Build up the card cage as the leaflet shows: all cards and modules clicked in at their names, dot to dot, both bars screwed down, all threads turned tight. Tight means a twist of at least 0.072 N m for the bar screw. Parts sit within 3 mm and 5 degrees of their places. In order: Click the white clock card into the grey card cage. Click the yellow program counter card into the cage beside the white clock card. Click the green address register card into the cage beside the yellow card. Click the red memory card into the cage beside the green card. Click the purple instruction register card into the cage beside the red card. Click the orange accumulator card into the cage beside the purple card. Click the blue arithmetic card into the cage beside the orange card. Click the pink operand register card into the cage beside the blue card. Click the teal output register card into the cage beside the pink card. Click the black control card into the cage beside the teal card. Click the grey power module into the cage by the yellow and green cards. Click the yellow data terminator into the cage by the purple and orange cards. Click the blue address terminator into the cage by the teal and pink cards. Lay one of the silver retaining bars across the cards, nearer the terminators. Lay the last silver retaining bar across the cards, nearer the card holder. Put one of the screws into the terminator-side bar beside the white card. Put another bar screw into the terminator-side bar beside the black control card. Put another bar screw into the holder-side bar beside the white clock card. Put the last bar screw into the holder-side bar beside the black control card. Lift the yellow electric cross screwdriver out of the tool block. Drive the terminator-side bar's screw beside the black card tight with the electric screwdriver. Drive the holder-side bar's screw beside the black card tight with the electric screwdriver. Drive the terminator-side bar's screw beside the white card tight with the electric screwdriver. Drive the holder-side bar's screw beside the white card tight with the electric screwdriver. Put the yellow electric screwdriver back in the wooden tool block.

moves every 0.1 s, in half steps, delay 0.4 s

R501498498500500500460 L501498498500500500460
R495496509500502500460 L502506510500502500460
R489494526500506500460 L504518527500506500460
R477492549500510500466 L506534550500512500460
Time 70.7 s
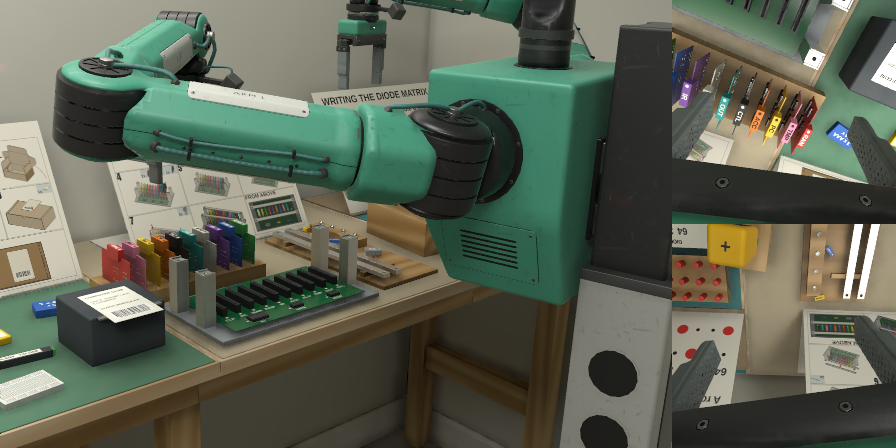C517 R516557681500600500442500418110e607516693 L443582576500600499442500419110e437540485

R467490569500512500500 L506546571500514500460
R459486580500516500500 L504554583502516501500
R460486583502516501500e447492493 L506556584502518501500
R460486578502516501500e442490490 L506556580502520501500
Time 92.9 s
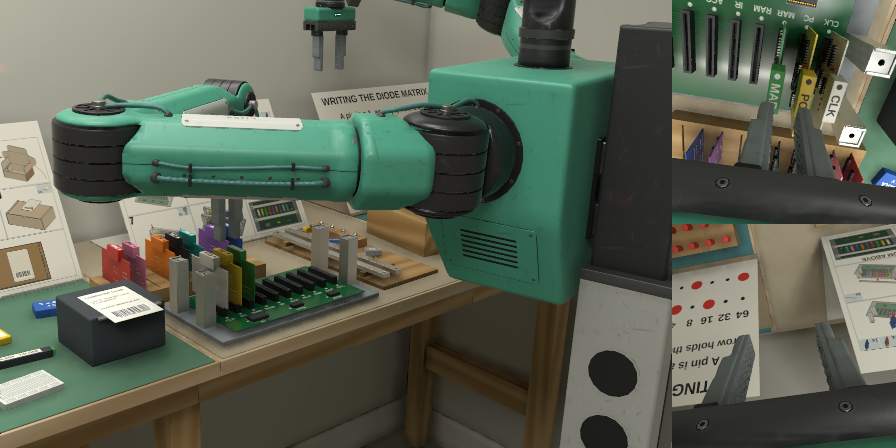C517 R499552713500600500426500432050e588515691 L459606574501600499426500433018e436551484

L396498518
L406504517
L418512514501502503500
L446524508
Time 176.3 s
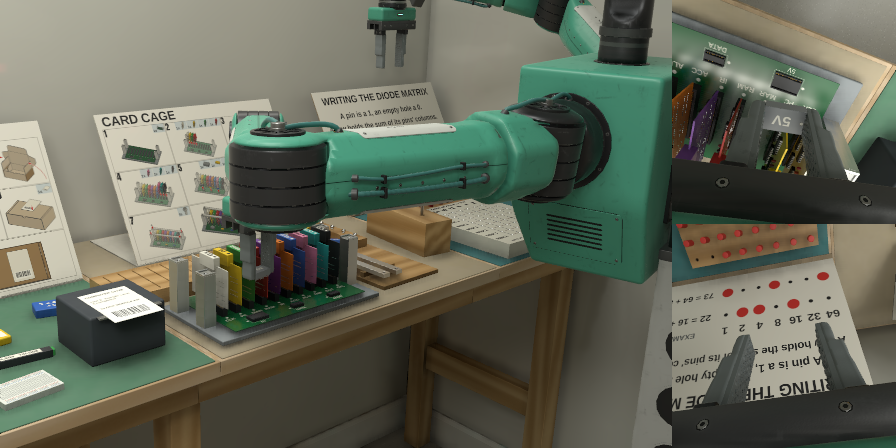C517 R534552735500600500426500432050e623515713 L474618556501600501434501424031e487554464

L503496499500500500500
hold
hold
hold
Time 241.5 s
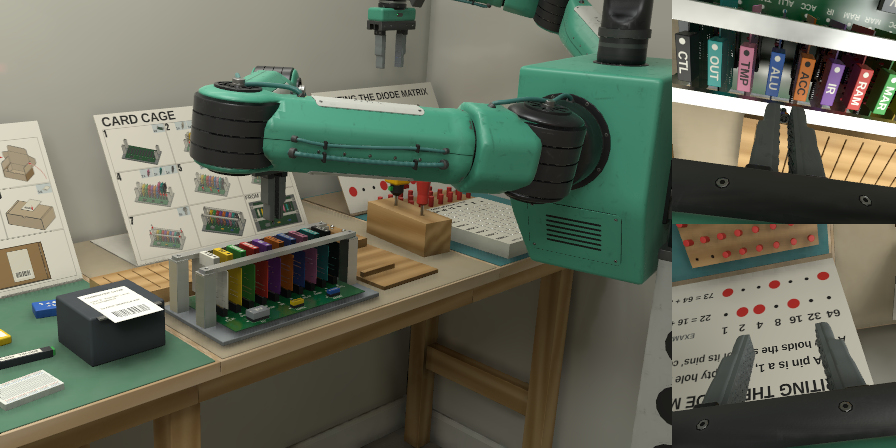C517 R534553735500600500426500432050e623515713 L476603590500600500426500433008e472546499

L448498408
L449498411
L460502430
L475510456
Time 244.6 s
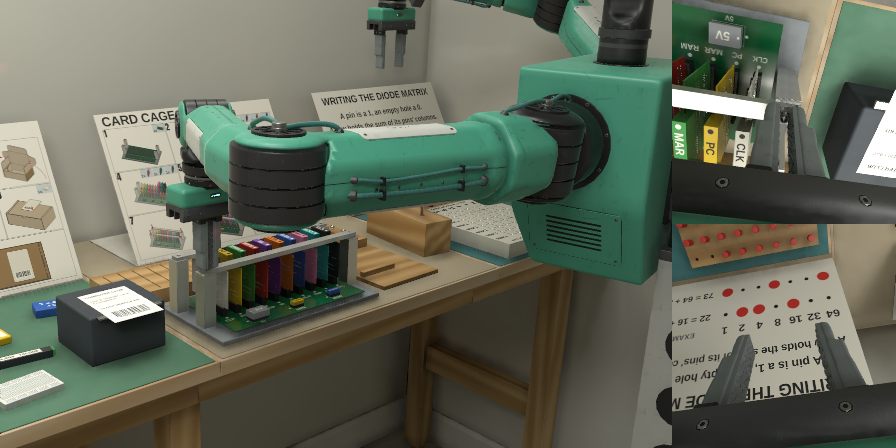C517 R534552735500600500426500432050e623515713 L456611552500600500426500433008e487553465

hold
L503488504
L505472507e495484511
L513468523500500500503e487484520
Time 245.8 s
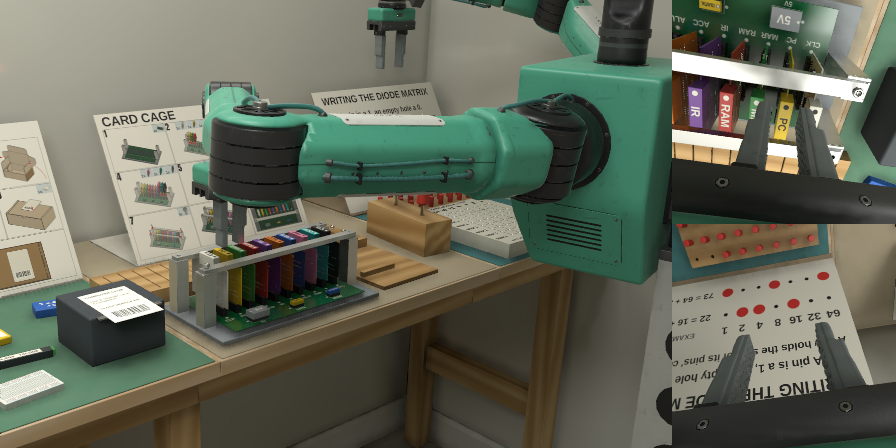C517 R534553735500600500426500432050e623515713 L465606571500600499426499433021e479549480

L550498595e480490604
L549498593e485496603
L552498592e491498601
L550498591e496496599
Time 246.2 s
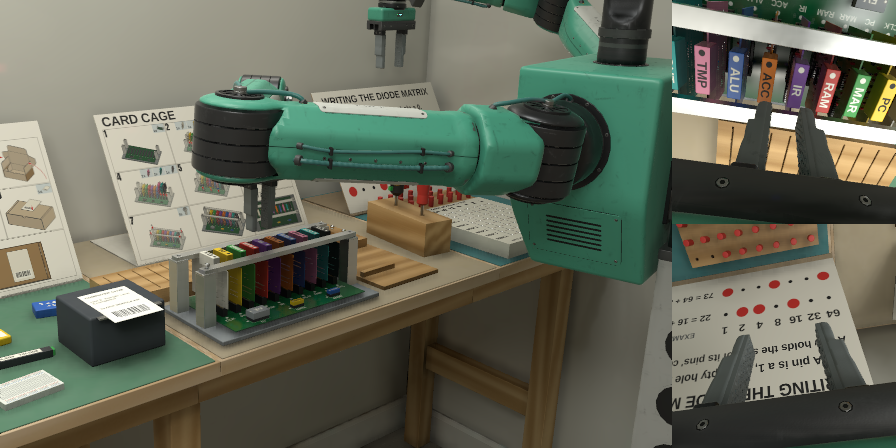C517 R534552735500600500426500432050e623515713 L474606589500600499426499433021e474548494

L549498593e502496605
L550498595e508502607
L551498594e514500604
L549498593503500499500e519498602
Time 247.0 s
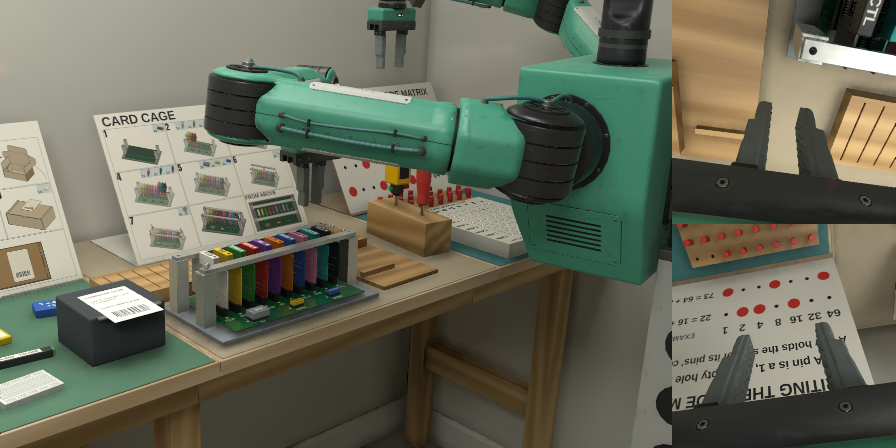C517 R534553735500600500426500432050e623515713 L493607630500600499426499433021e471546538

L546524586
L536548570
L524574546
L511580522
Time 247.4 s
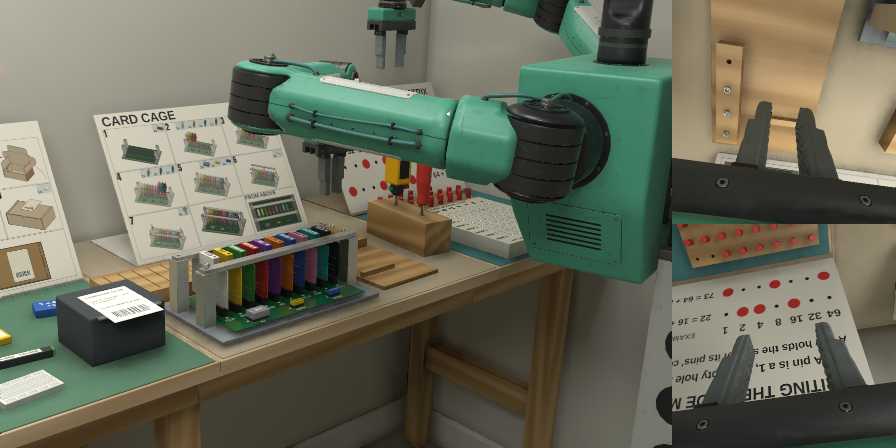C517 R534553735500600500426500432050e623515713 L503607650500600500426500433021e477545559

L504566505
L499538497
L500516496
hold
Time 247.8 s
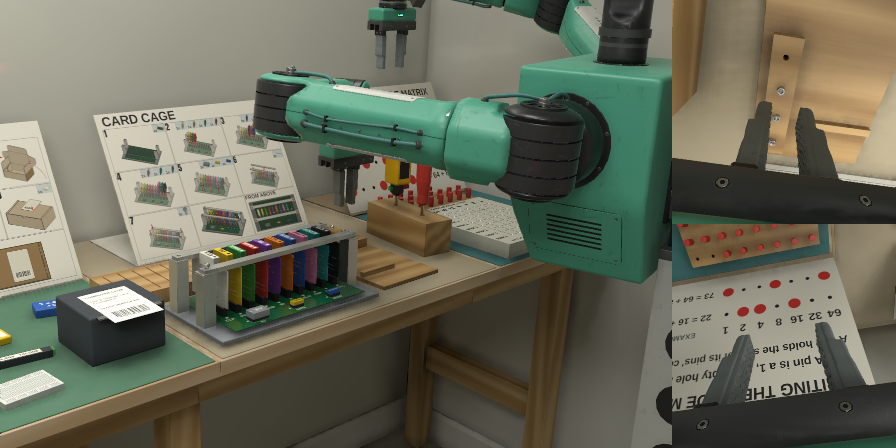C517 R534553735500600500426500432050e623515713 L510621664500600499426500433021e485554575

hold
hold
hold
hold
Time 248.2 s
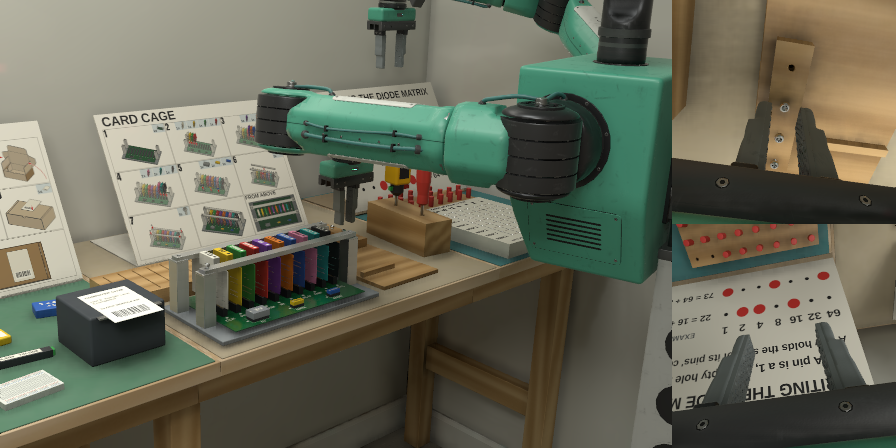C517 R534553735500600500426500432050e623515713 L510626664500600500426500433021e485557576

L498496495500498500500
hold
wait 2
L498508499500502500500
L498518499
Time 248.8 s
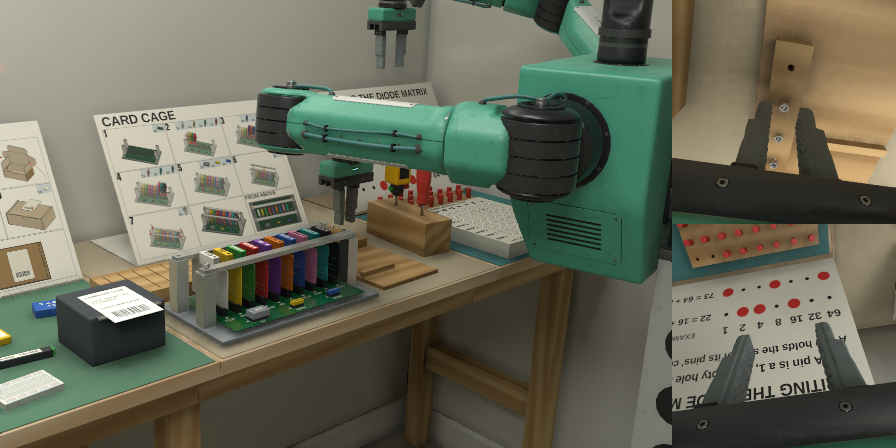C517 R534553735500600500426500432050e623515713 L510626664500600500426500433021e485557575

L500524500
L501522498
L501514498
hold
hold
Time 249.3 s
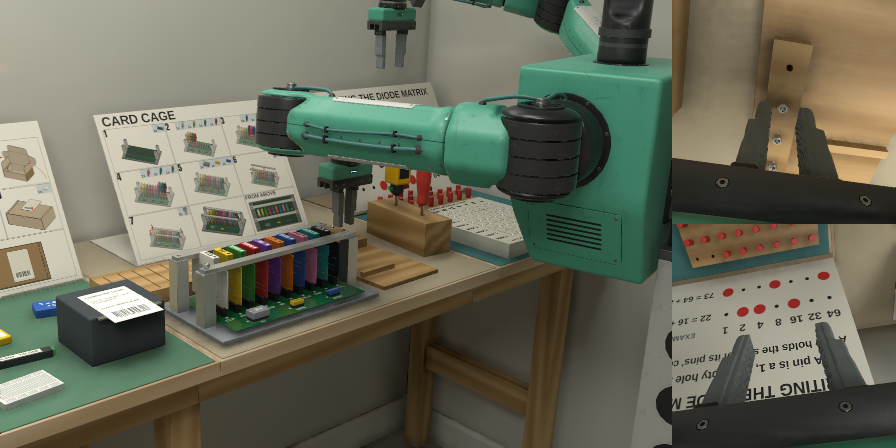C517 R534553735500600500426500432050e623515713 L509628664500600500426500433021e485558575

L500498496500500500479
hold
L501498498
L501498498
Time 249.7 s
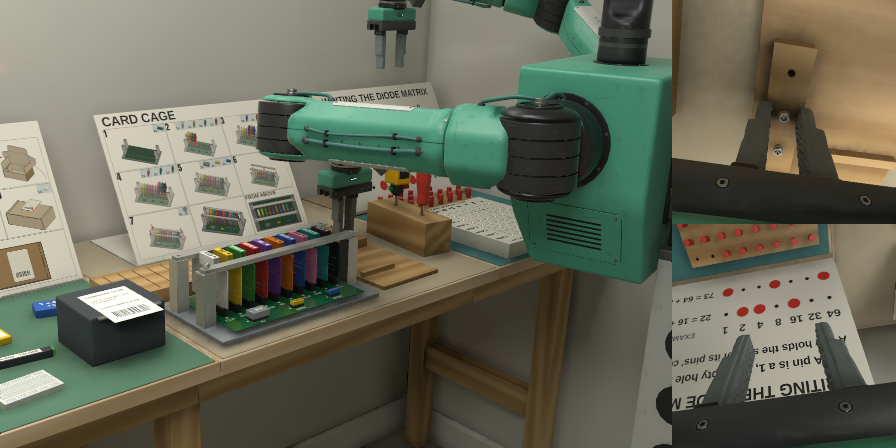C517 R534553735500600500426500432050e623515713 L509631664500600500426500433021e485560576

L501494498
L500476496
L501456489
L500452464
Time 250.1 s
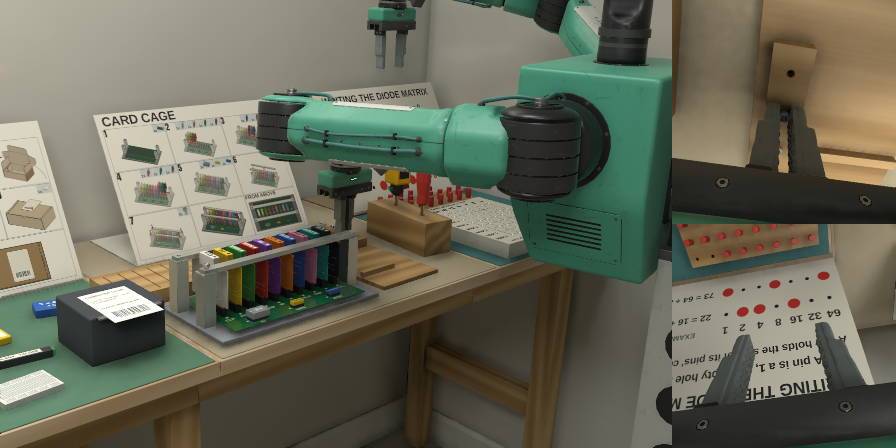C517 R534553735500600500426500432050e623515713 L509631664500600500426500433008e485560576

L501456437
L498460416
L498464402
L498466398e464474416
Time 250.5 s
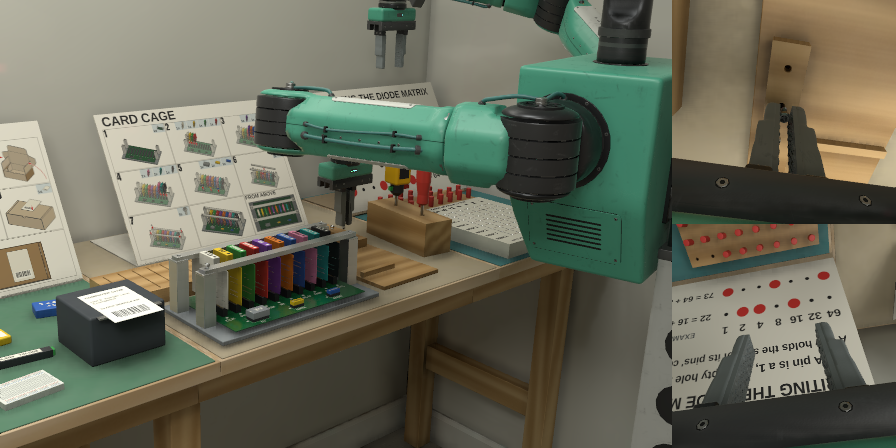C517 R534553735500600500426500432050e623515713 L510626663500600500426500433008e485557575

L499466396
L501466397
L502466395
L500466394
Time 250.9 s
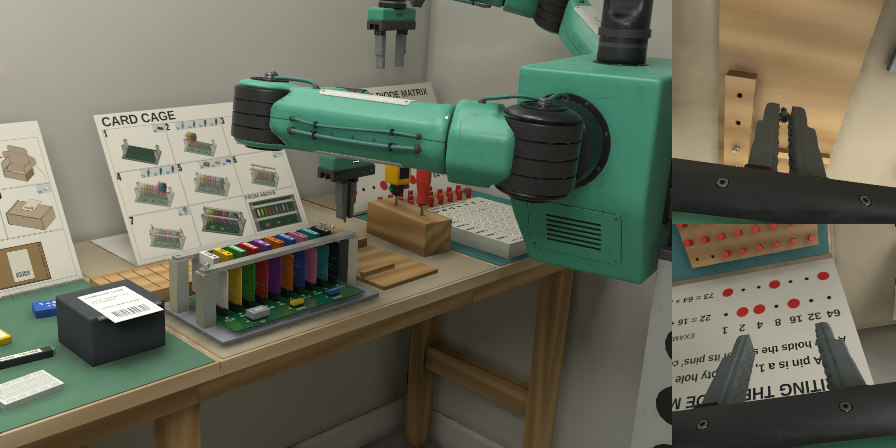C517 R534553735500600500426500432050e623515713 L509618645500600500426500433009e478552561

L498466398
L498468402
L500474412e496482419
L501488437e498494443
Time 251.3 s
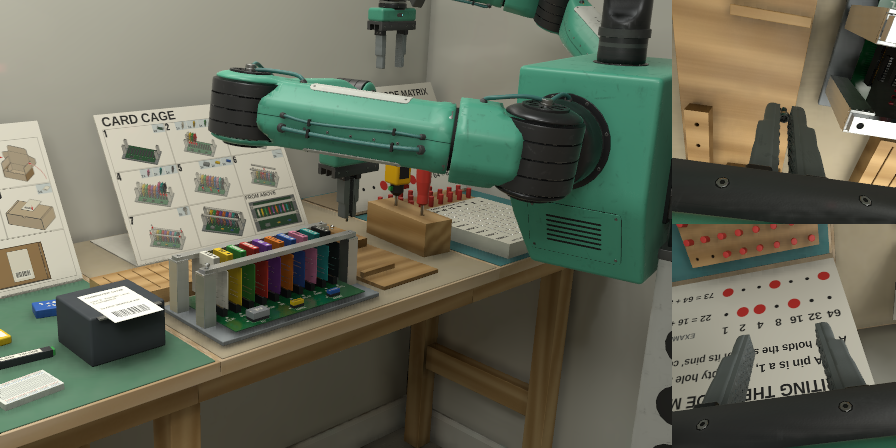C517 R534553735500600500426500432050e623515713 L510611624500600500426500433008e472547542

L500502464e499502470
hold
hold
hold
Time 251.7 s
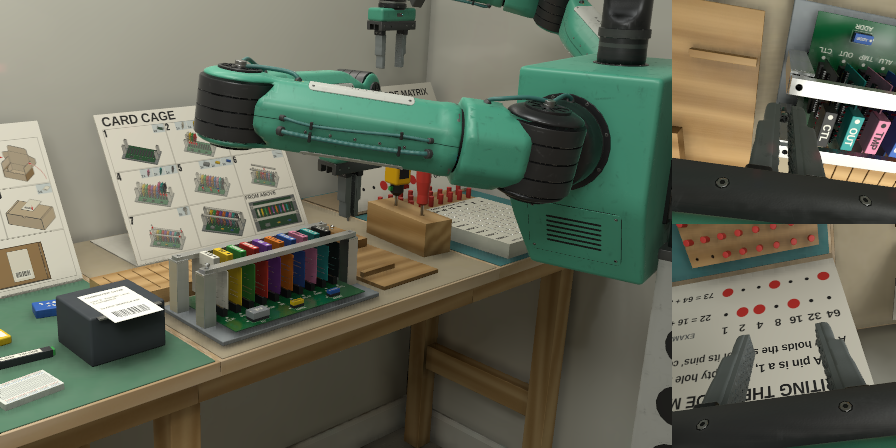C517 R534553735500600500426500432050e623515713 L510605605500600500426500433008e470544523

hold
hold
hold
L501500498
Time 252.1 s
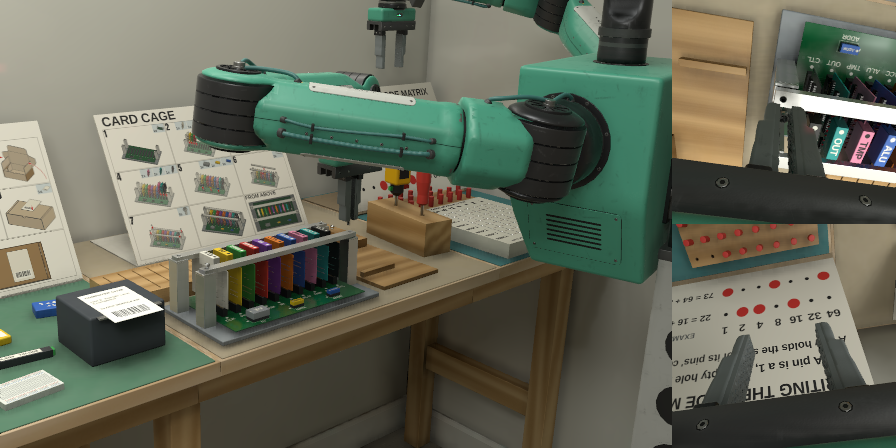C517 R534553735500600500426500432050e623515713 L510606603500600500426500433008e470544519

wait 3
L507502495
L513506493
L509508496
L503508499
L500508500
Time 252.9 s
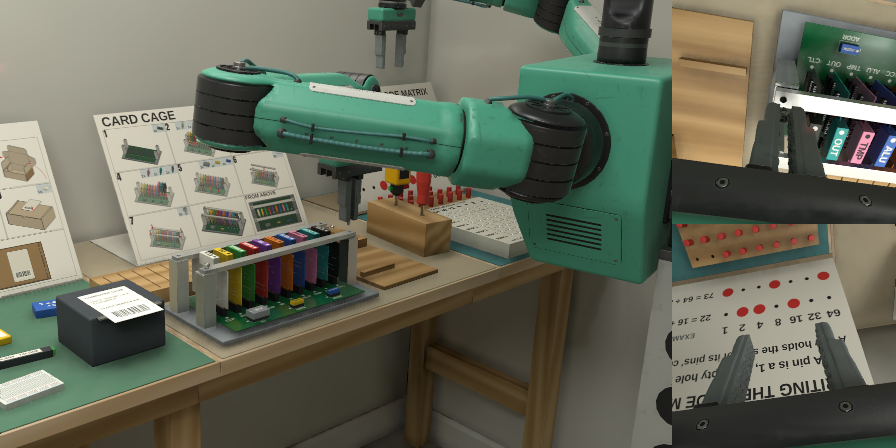C517 R534553735500600500426500432050e623515713 L510606602500600500426500433008e470544519

L498508499
L501506498
L501506498
L501506498
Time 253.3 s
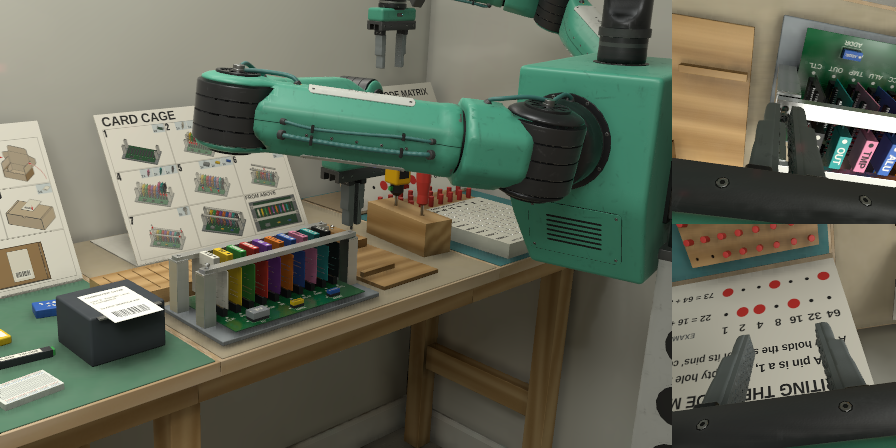C517 R534553735500600500426500432050e623515713 L511608602500600500426500433008e470545520

L501504498
hold
hold
hold
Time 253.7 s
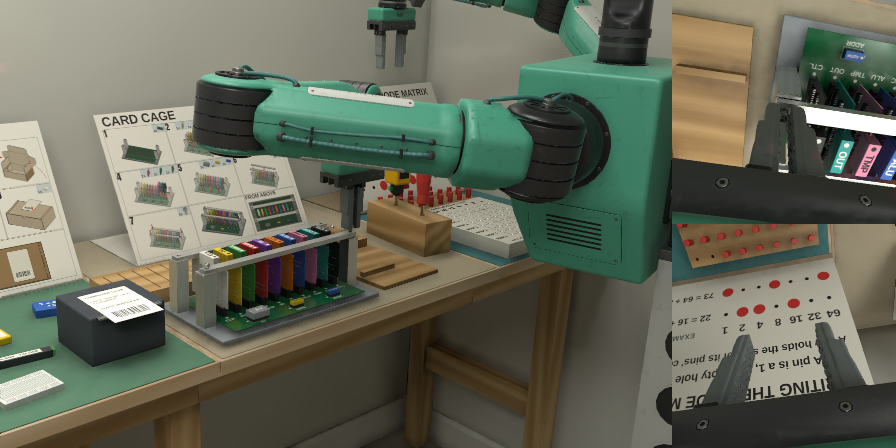C517 R534553735500600500426500432050e623515713 L511610602500600500426500433008e470546520

L500500496
hold
L498500495
hold
L501502498
L503504499
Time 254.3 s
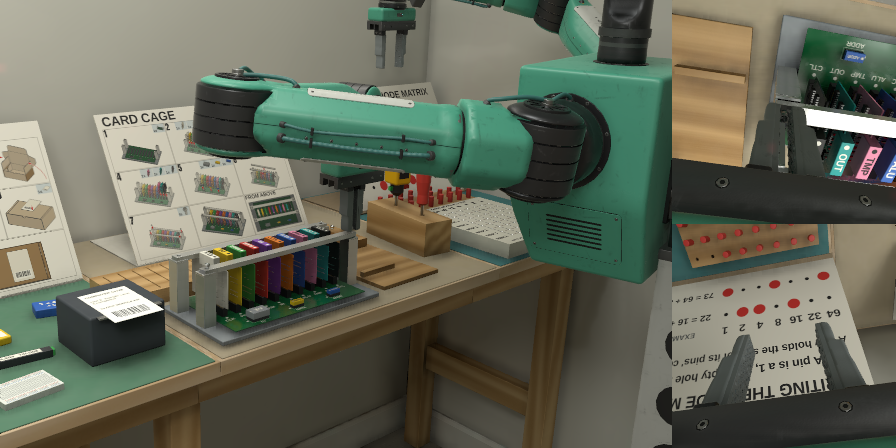C517 R534553735500600500426500432050e623515713 L511610602500600500426500433008e470546519

hold
L503500499
hold
hold
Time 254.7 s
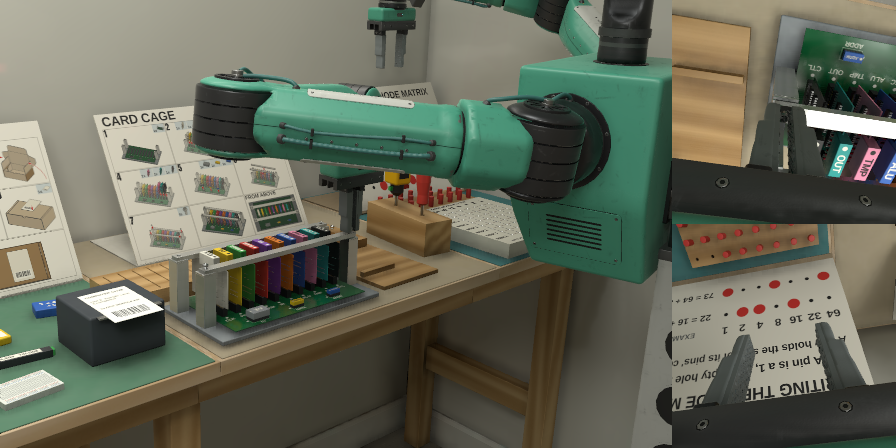C517 R534553735500600500426500432050e623515713 L511611602500600500426500433008e470546519

L501500498
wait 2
L501496498
L501494498
L500494496
L500496496
L497498496
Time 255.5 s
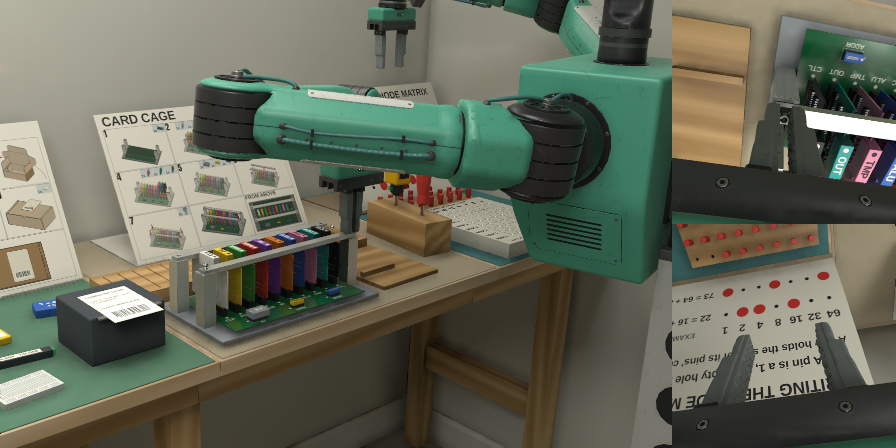C517 R534553735500600500426500432050e623515713 L511611602500600500426500433008e470547519

hold
hold
hold
L501502498
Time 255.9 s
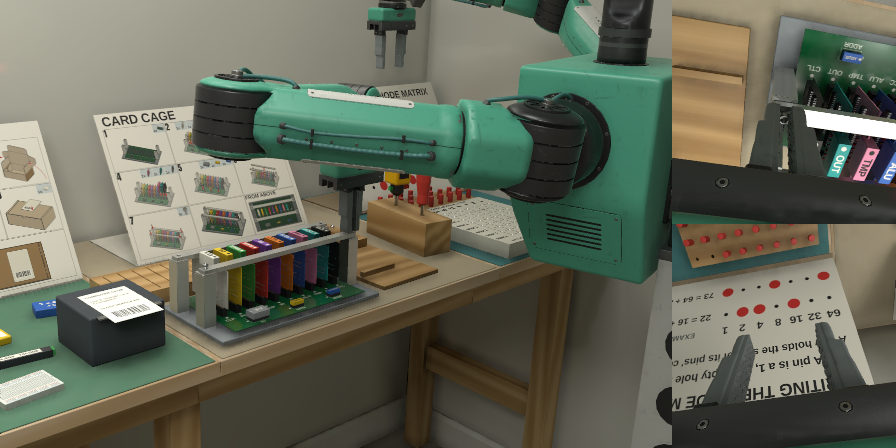C517 R534553735500600500426500432050e623515713 L511610601500600500426500433008e470546519

L503504499502500501510
hold
L501498498500500500500
hold
L501496498
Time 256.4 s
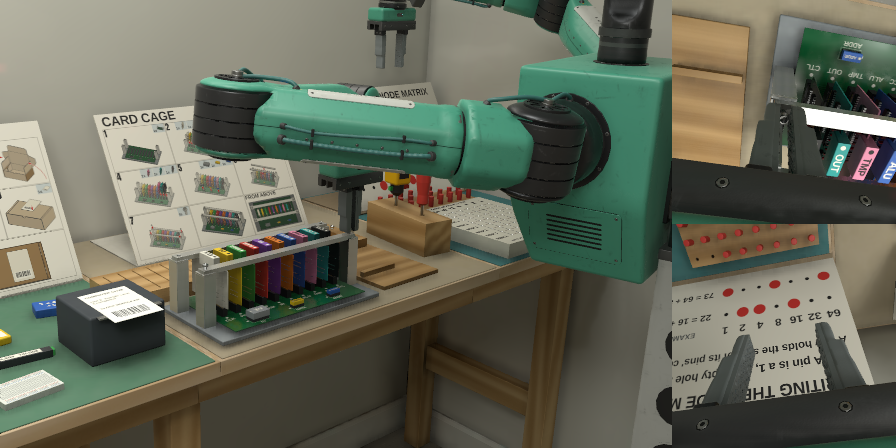C517 R534553735500600500426500432050e623515713 L510611601500600500426500433008e470547518

L501484503
L501472512500500500503
L498482539
L496504570
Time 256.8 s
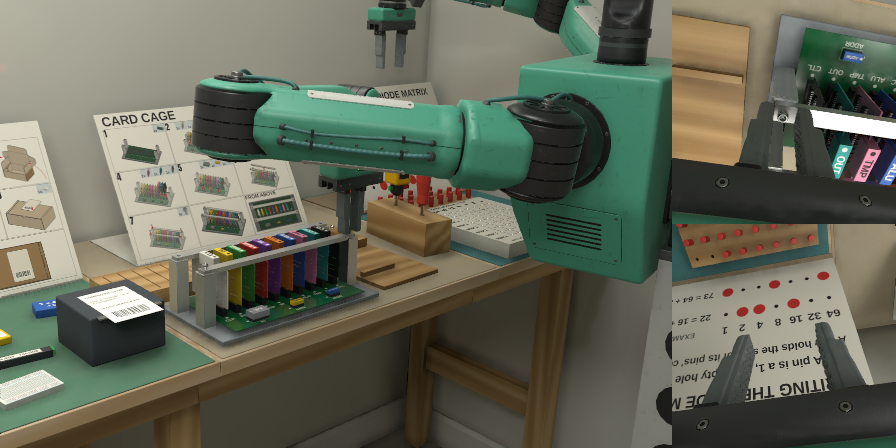C517 R534553735500600500426500432050e623515713 L511611601500600500426500433018e470547519

L494520594
L493526605e510510595
L493526606
L493526606
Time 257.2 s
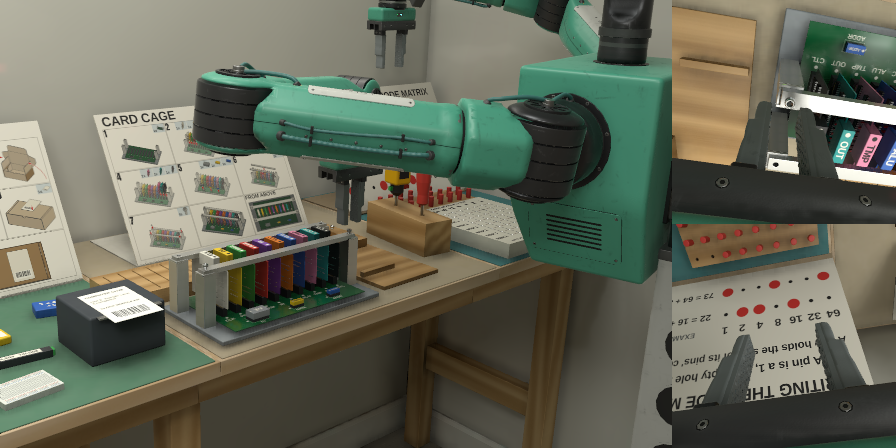C517 R534552735500600500426500432050e623515713 L510608607500600500426500433021e470546526

L493526605
L493524606
L492524608
L490524607
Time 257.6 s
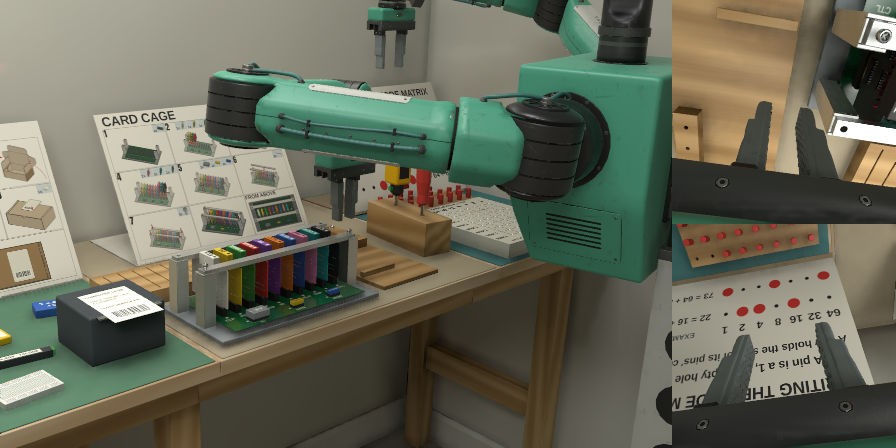C517 R534553735500600500426500432050e623514713 L508613627501600499426500433021e472547542

L492524604
L493524593
L494526564
L496526534
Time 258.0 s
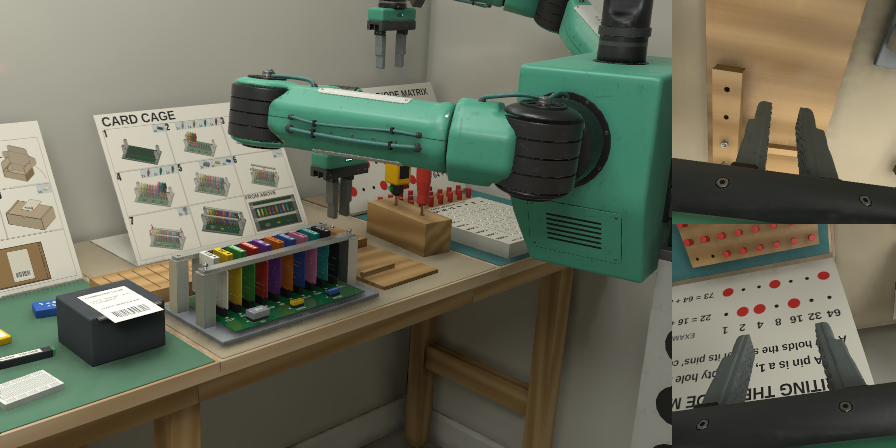C517 R534553735500600500426500432050e623514713 L506618649501600499426500433021e478552562

L496516512
hold
L499498497502498501500
L502498496
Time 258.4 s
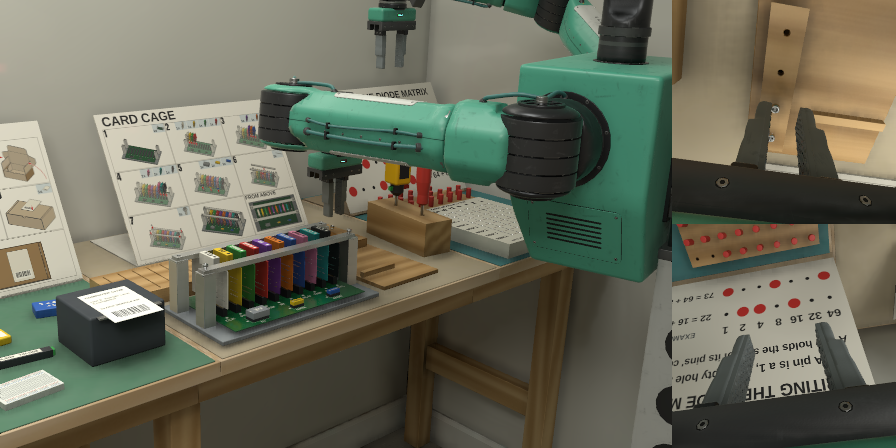C517 R534553735500600500426500432050e623514713 L504624669501600499426500433021e487556578

hold
hold
L499508497500502500500
L499516497
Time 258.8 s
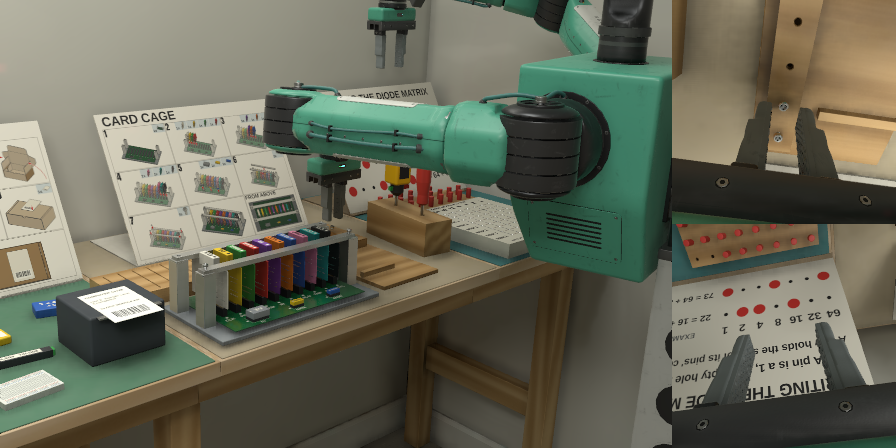C517 R534553735500600500426500432050e623514713 L504626670500600500426500433021e488558579

L501522498
L501520498
L502512496
hold
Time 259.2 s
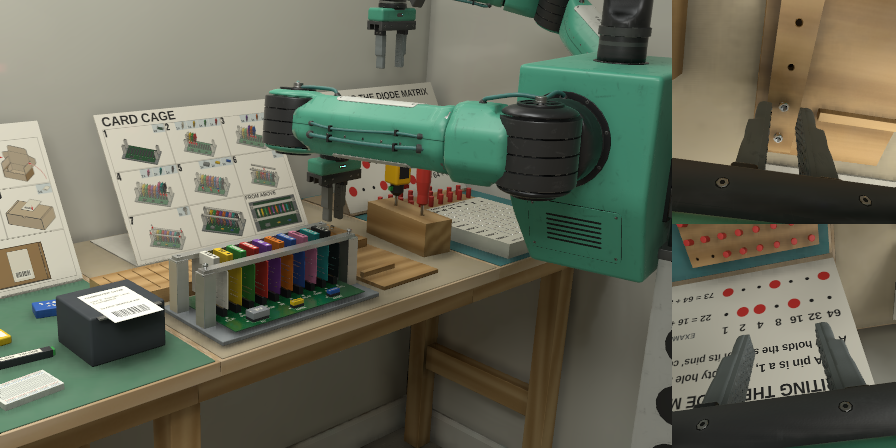C517 R534553735500600500426500432050e623514713 L504627670500600500426500433021e488558579

hold
L501498498500500500479
hold
hold
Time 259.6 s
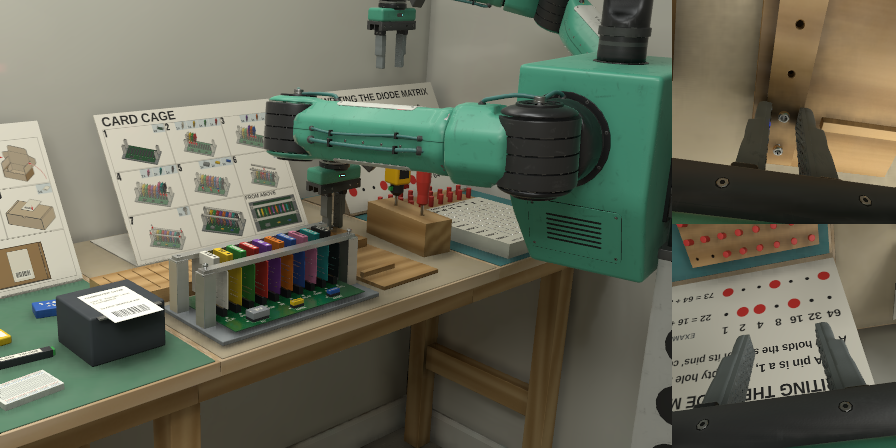C517 R534553735500600500426500432050e623514713 L504631670500600500426500433021e488560580

hold
L500494496
L500476496
L496458491
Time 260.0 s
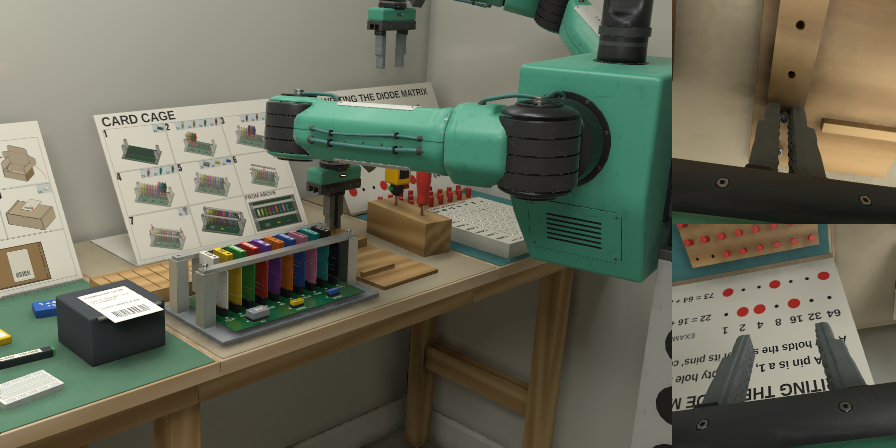C517 R534553735500600500426500432050e623514713 L504631670500600500426500433008e488560580

L484454469
L468464445
L453474424
L446478412
L446480407
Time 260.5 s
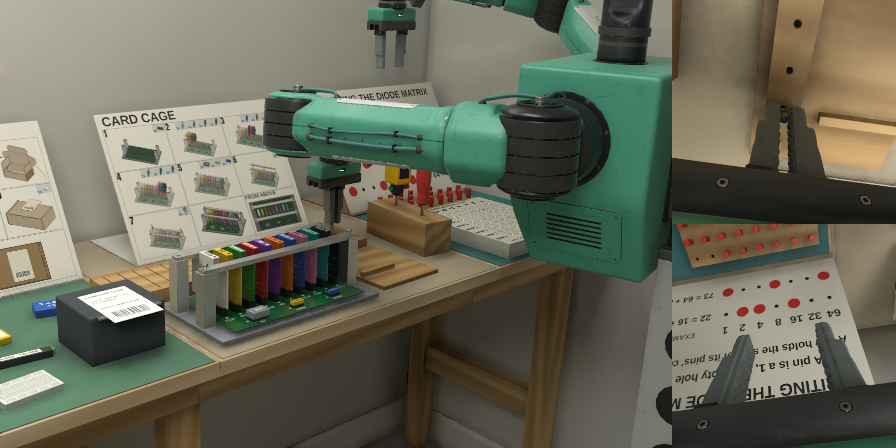C517 R534553735500600500426500432050e623514713 L503627670500600500425500433008e487558579

L445480406e463486414
L446480409e470484415
L444480408e473486408
L445482406
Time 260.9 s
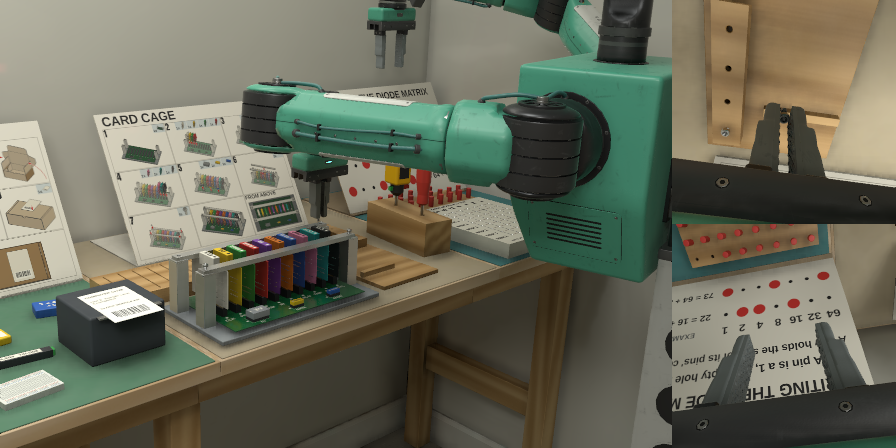C517 R534553735500600500426500432050e623514713 L495621656500600500426500433008e479554564

L445480406
L446482407
L445482406
L446482409
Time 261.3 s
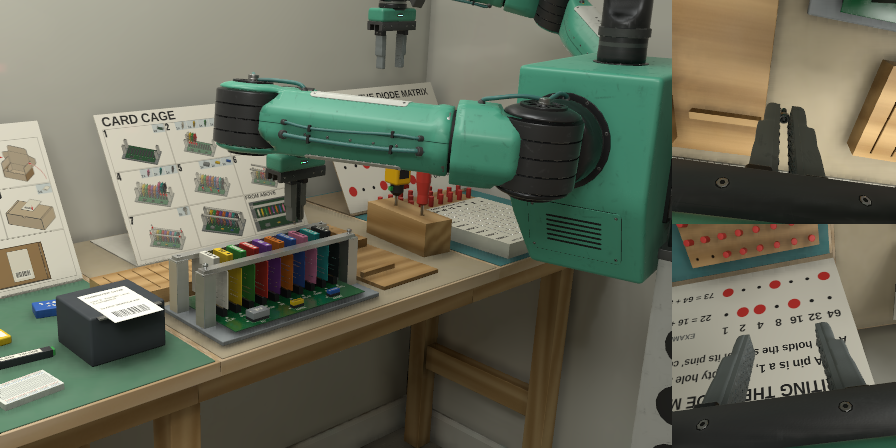C517 R534553735500600500426500432050e623515713 L482617634500600500425500433008e471550539

L446480409
L446480409e505492420
L446480409e510488420
L446480409
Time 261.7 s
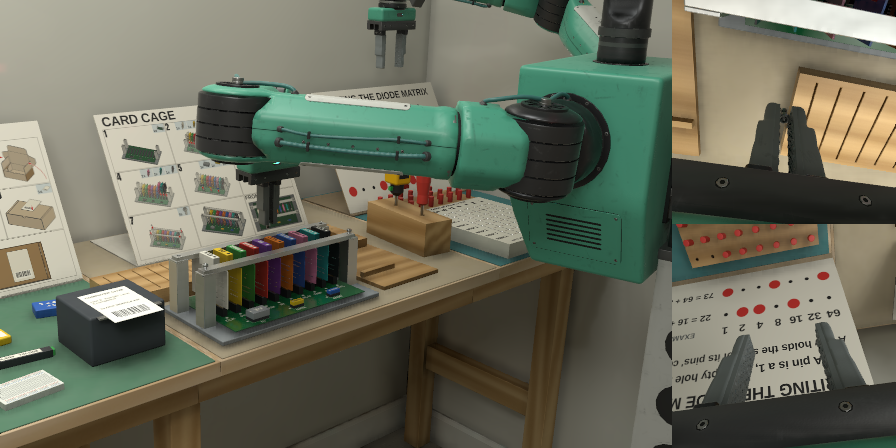C517 R534553735500600500426500432050e623515713 L472614617500600500426500433008e470550524

L446480409
L446480409
L446482409
L448482413
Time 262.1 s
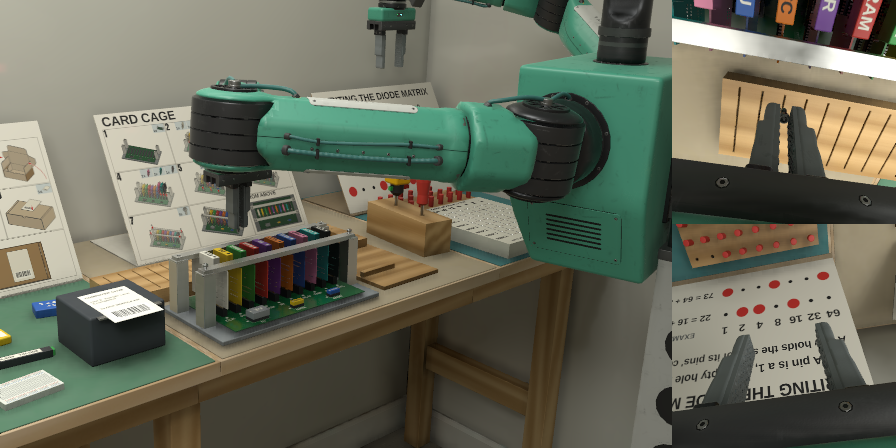C517 R534553735500600500426500432050e623515713 L459609595500600500425500433008e472548501

L454484423
L468494445
L482506468
L494508486
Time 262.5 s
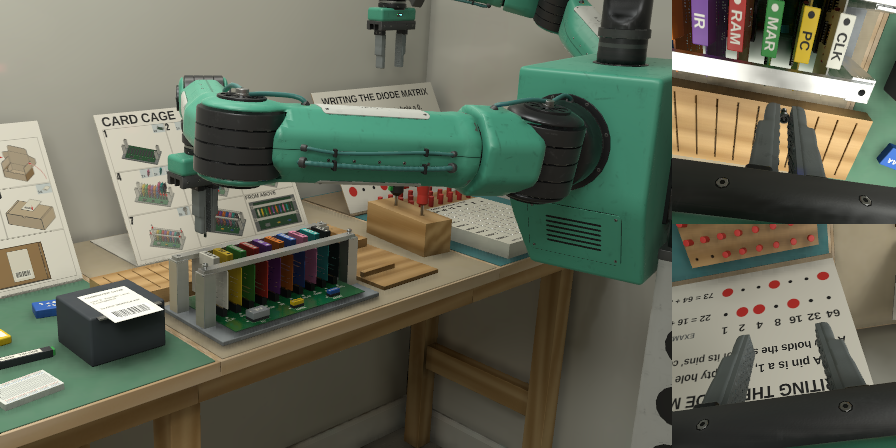C517 R534552735500600500426500432050e623515713 L449606578500600500426500433008e475548489

L500502496
hold
hold
hold
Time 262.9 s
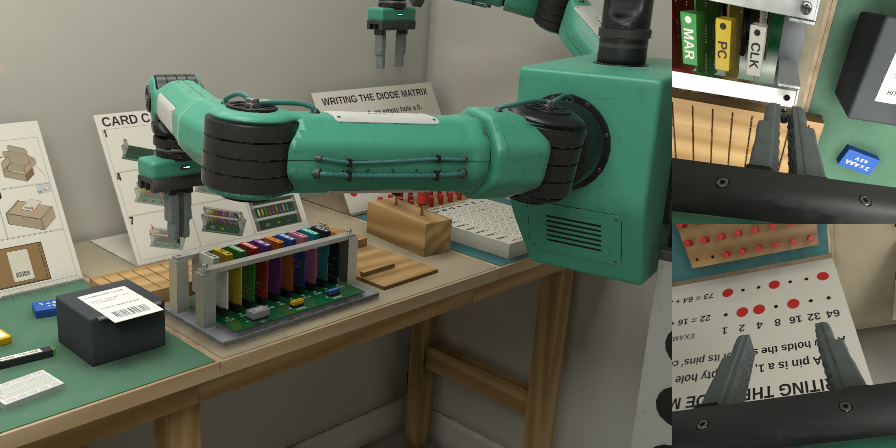C517 R534552735500600500426500432050e623515713 L442605566500600500426500433008e478549480

hold
L504498502
hold
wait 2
L507506499e499498502
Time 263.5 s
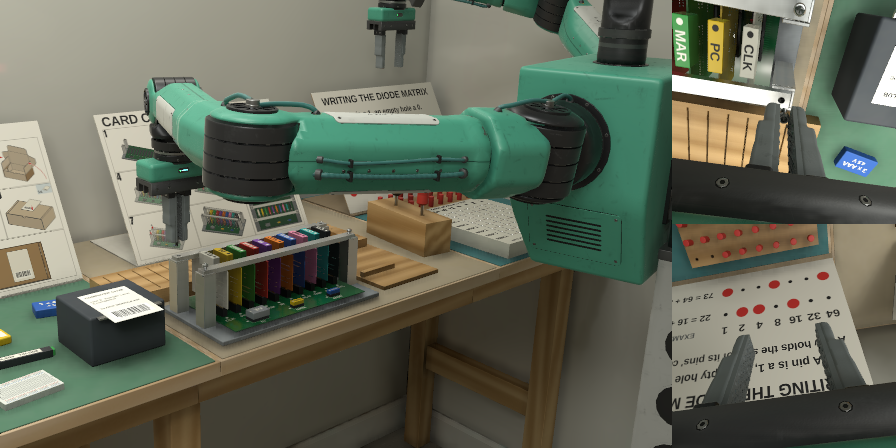C517 R534552735500600500426500432050e623515713 L442606565500600500426500433008e479550480

L510514498e500498500
L507514499
L503510499
L499508502
L499508502
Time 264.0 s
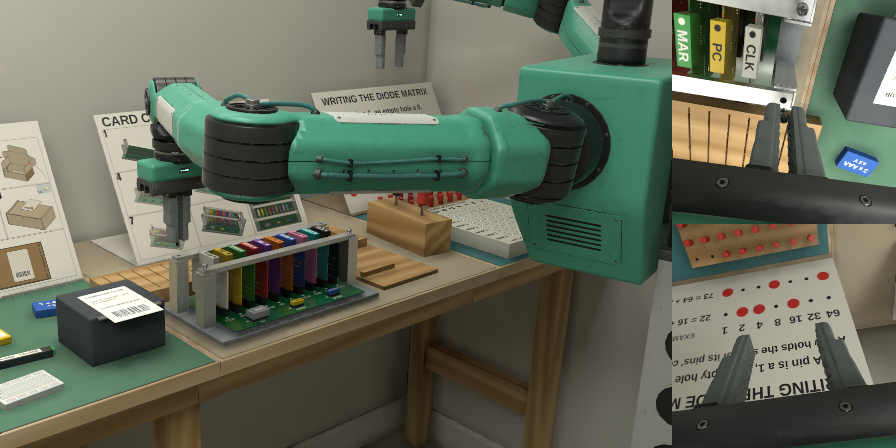C517 R534552735500600500426500432050e623515713 L442606566500600500426500433008e479549480

L500506500
L501506498
L501510498
L501512498
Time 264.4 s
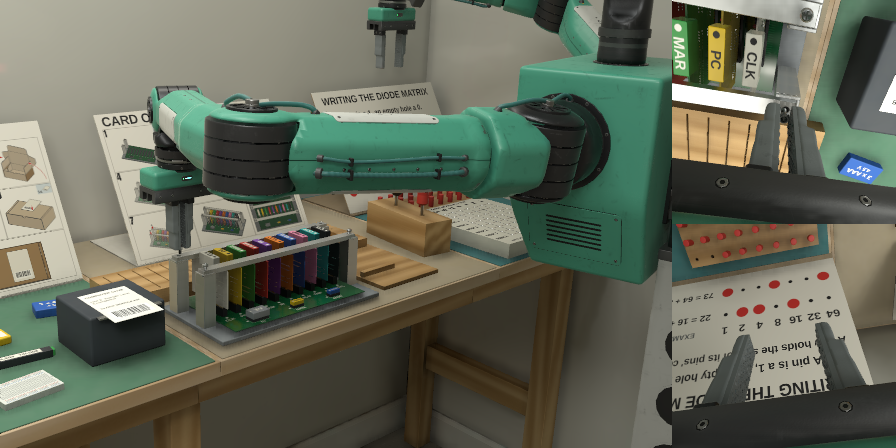C517 R534552735500600500426500432050e623515713 L443609566500600500426500433008e479550480

hold
hold
L501508498
L501504498
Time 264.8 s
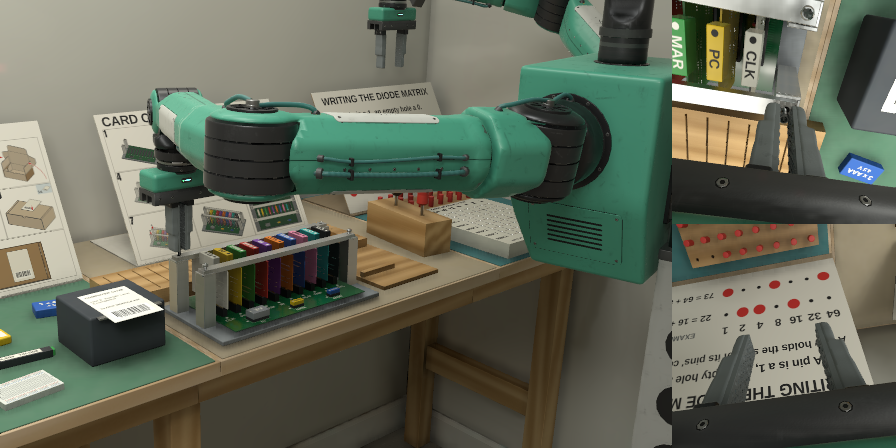C517 R534552735500600500426500432050e623515713 L443610566500600500426500433008e479550480

L501502498
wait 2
L503504499
hold
L501506498
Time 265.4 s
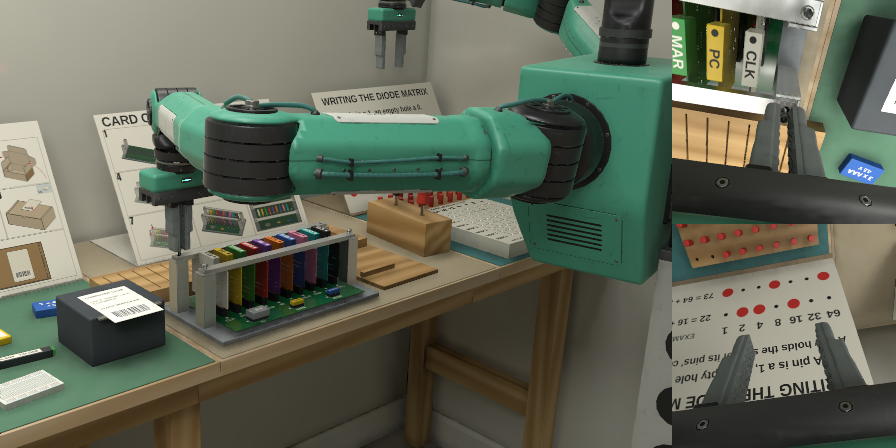C517 R534553735500600500426500432050e623515713 L443610566500600500426500433008e478550480

L503506499
hold
L504504497
L502504496
L499506497
hold
L500504500
hold
